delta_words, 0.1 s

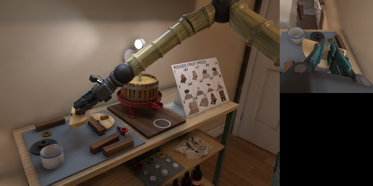R -240 379 771, -79 59 -18, -22 0 97, 18. Camera 1274, 1 37 93, 100 -3 0

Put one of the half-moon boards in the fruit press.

R right 31 up 40 away 10 cw 8 close 9
